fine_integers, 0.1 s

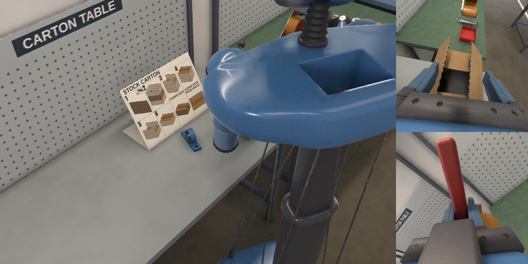R 768 -439 431, 87 49 0, 39 -70 -59, 26. L 572 -108 305, 39 -71 -58, -88 -48 0, 94. Base. Camera -793 607 1348, 69 -23 -68, -34 -94 -2
76840,-43904,43108,-17998,1164,-15169,2620,57207,-10762,30499,21029,-12429,10843,9400,0,0,0

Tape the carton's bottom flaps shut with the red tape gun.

76703,-43500,43444,-17994,1163,-15175,0,57080,-10409,30612,21004,-12407,10871,9400,0,0,0
